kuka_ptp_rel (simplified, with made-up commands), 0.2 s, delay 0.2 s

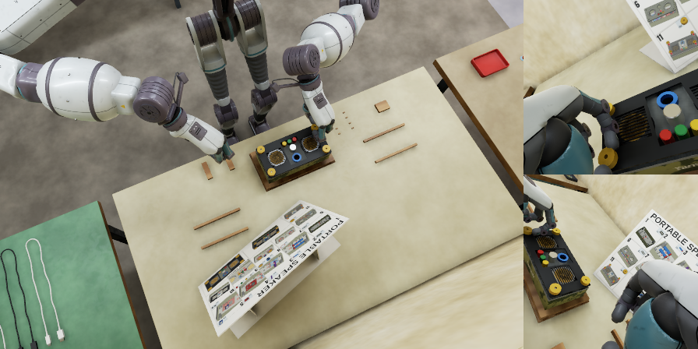R joints 43 79 -54 139 54 -54 31, 438 -238 192, -1 0 -100, 83 55 0, 15, tips 24 34 133, 26 83 135, 9 55 92. L joints 19 31 -44 134 -4 -102 62, 453 102 75, 2 2 -100, -97 -25 -2, 4, tips 15 -40 133, 37 -74 135, 9 -55 90. Torso joints 568. Base. Camera 861 -262 1185, -29 12 -95, 41 91 -1

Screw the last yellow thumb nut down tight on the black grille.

R: GRIP(14.3)
L: GRIP(5.1)
L: SET_thumb({thumb_x -3.7, thumb_y 3.6, thumb_z -0.1})
L: SET_index({index_x 2.7, index_y -4.0, index_z 0.1})
